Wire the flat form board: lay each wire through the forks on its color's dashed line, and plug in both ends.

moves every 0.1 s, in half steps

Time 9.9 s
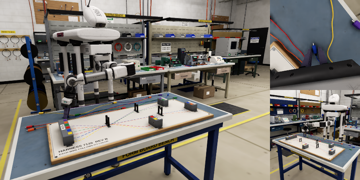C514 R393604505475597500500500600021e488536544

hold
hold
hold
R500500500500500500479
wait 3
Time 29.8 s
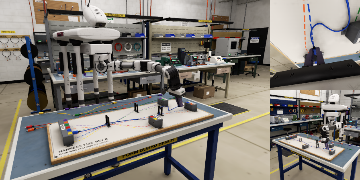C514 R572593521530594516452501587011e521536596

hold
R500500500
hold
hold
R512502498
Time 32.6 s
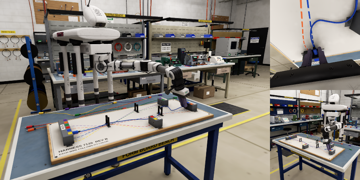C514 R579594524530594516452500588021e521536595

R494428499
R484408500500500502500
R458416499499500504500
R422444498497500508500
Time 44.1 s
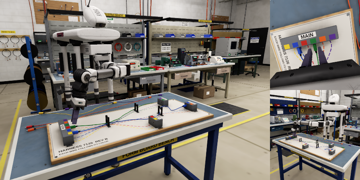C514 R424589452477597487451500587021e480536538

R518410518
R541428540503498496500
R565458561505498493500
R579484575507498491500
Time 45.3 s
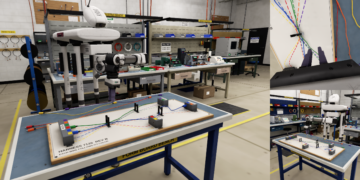C514 R466574493493600497447499585021e512523575

R582500579507496491500
R582500579507496491500
R582502579505498491500
R582502579507498491500e521498583
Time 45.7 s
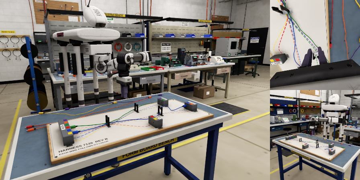C514 R486574512500600501445499584021e519521593

R582502579507498491500e516498581
R580502579507498491500e511496582
R580500579507496491500
R582500579507496491500
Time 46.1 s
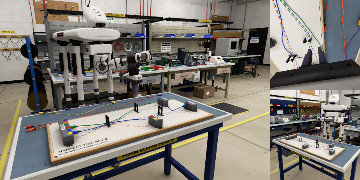C514 R503574529506600506443499582021e521520611

R582500579507496491500
R582500579505498491500
R582500579505498491500
R582500579507498491500
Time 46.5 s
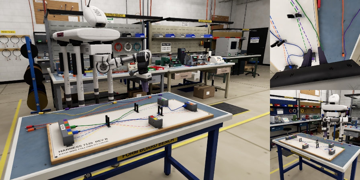C514 R520575546512599510442499581021e520519628

R580500579507496491500
R580500579508496489500
R582500579506498489500
R582500579505498491500
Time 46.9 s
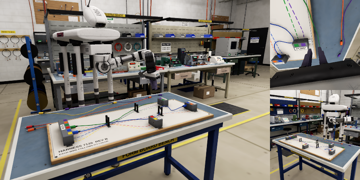C514 R537575563519597515440500580021e516518642

R582500579507496491500e481504554
R580502579507496491500
R579508577505498491500
R574530570505498493500
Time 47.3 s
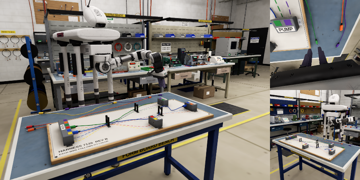C514 R553576580525595519438500579021e512518653

R561556558505498493500
R538580535
R514588514
R502576502
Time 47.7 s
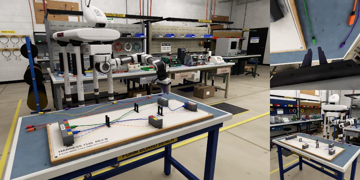C514 R560590586526594521438500578021e512525657

R500556498
R500530498
hold
hold
hold
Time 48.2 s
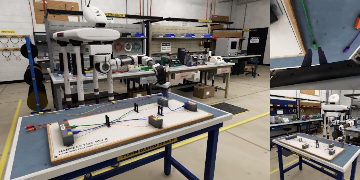C514 R560598586527594521438500578021e512529657

hold
R498512502
R498526502
R498530502
R500524500
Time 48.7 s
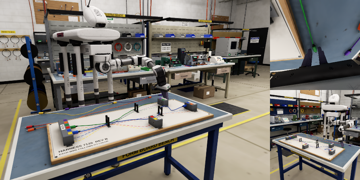C514 R560601586527594521438500578021e513530657

R500514500
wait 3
R500500500500500500479
hold
hold
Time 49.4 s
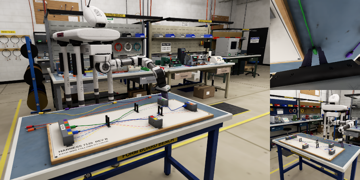C514 R560604587527594521438500578021e513531657

hold
hold
hold
hold
hold
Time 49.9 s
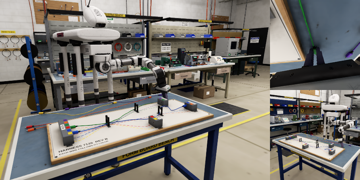C514 R560604587527594521438500578011e513531657

R500486500
R500458500e498486502
R500428500
R498406500
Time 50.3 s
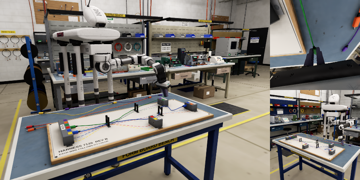C514 R560593586527594521438500578011e512528657

R493396495500498500500
R487392488500496500500
R481392479502494500500
R473396472502490500500
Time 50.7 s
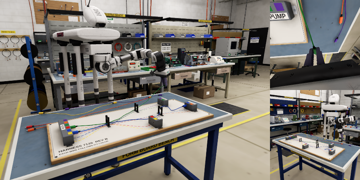C514 R557571583526594522435500576011e510516656

R466400465500488500500
R462402465500488500500e498454466
R463402463500488500500e499456462
R463402463500488500500
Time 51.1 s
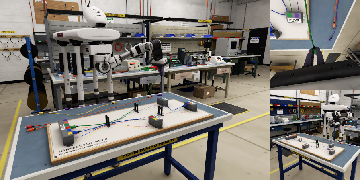C514 R549550576524594524429500570011e510506649

R463402461500488500500
R463402463500488500500
R468406470500486500500
R479414479500486502500
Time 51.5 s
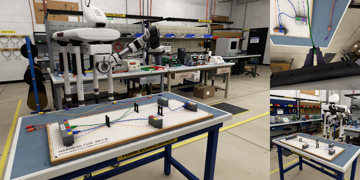C514 R542532569523594526423501564011e508495639

R502452502500490502500
R532512534
R548560553
R546582552
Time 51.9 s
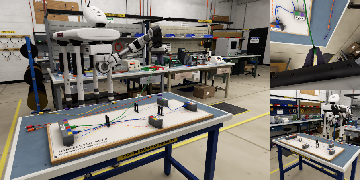C514 R548533575520594527421500561011e508495642

R533576539
R523560527500500498500
R514536516
R507516507
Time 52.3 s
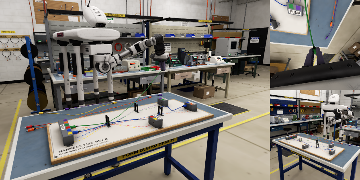C514 R552544580521594527420500561011e508502648

hold
hold
hold
hold
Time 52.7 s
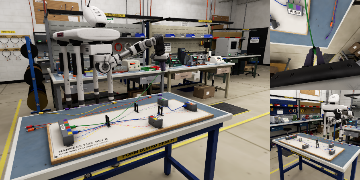C514 R552544580521594527421500561011e509502648

hold
hold
hold
hold
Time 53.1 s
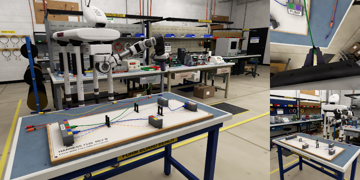C514 R552544580521594527421500561011e509502648

R499524510
R500552518
R501572524
R501580526
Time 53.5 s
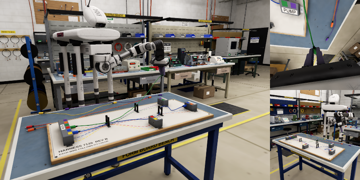C514 R552555584521594527421500561011e509506652

R503584523
R506586517
R509586511
R514582502500504500500
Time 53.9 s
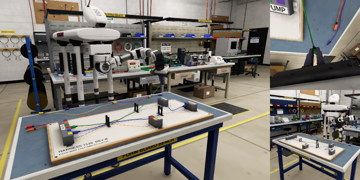C514 R553571587521594527420500561011e510514656

R531562478500514500500
R549536450500528500500
R559514433500534500500
R562502427500538500500
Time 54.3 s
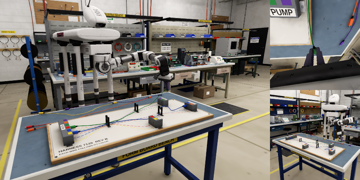C514 R564581577525594523434499575011e514519649

R554498424500538498500e524516443
R536496426500536498500
R486490438498524498500
R432486451498510500500
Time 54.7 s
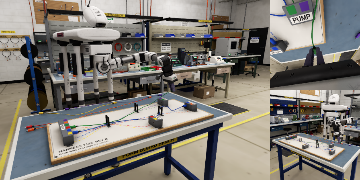C514 R566580563530594517451500587011e518521638

R402484461
R396484464
R397486466
R398488464
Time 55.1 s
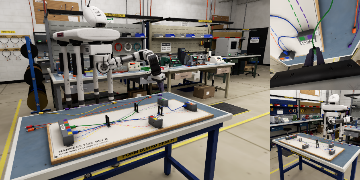C514 R545576556530594516451501587011e518517636

R400494461
R407510458
R436540451e515524447
R468570449
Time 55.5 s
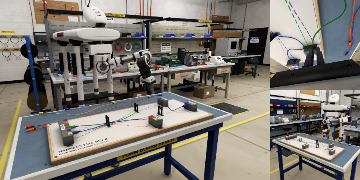C514 R529581546530594517451500587011e520517627

R500580454
R521568464
R533542480
R537522493
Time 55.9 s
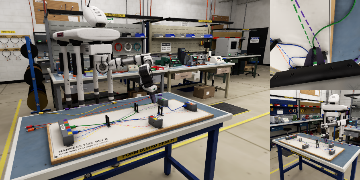C514 R533593540530594517451500587011e522525619

R527508497
hold
hold
hold
hold
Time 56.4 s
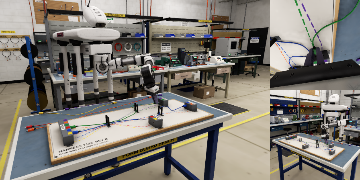C514 R536594540530594517451500587011e522526619

R512500500
R524502499
R526502501
R520502505
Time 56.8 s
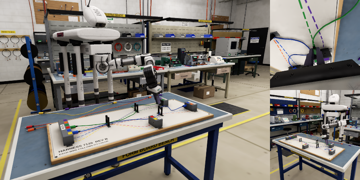C514 R540594540530594517451500587011e522526619

R515500506
R515500508
R519500509
R521500511
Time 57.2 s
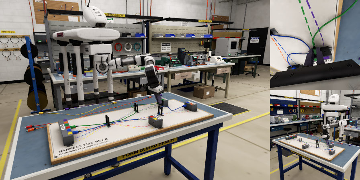C514 R542594541529594516451500587011e522526620

hold
hold
R506500503
R498500500
R496498499
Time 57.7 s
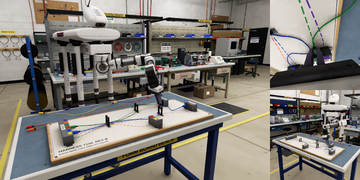C514 R542594541529594516451500587011e522526620

R498498500
hold
hold
R498498500500500500510
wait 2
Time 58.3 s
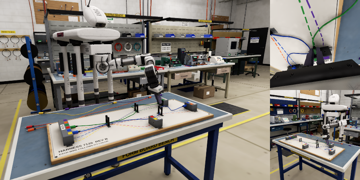C514 R542594541530594516451500587011e522526620

hold
hold
hold
R500486500
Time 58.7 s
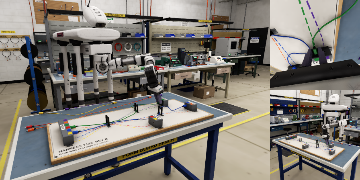C514 R541594541530594516451500587021e522526620

R500460500
R494430497
R485410494
R460418485497498504500
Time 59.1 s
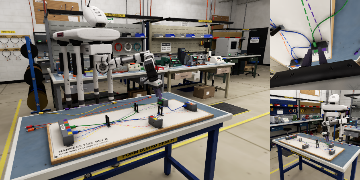C514 R540581540530594516451500587021e521519620

R429446471497498508500
R406474460495498507500e499494464
R395492456495498507500e502506456
R393500456495498509500
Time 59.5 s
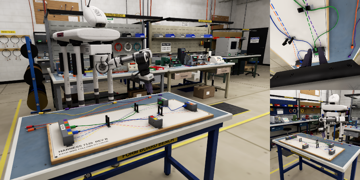C514 R522573532525596513450501587021e520516614

R393504456495496509500
R393504456495496509500
R395502456495498509500
R395500456494498511500
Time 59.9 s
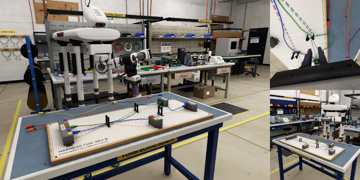C514 R500574523519598510448501585021e520517601

R393502456494498511500
R393502454493496509500
R393502454493496509500
R395500456495498509500
